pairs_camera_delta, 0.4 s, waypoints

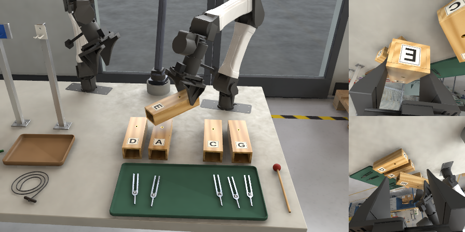R -255 -171 1190, 45 83 32, 35 -50 79, 75. L 45 -60 1184, -36 89 29, 55 45 -70, 60. Camera 1495, 0 -85 -53

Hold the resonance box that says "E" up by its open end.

R: position x=+45 y=+31 z=-19 rotation rx=+1.7 ry=-9.9 rz=-6.7 | L: position x=-6 y=-7 z=+3 rotation rx=-1.4 ry=+11.1 rz=+10.1 grip=-10
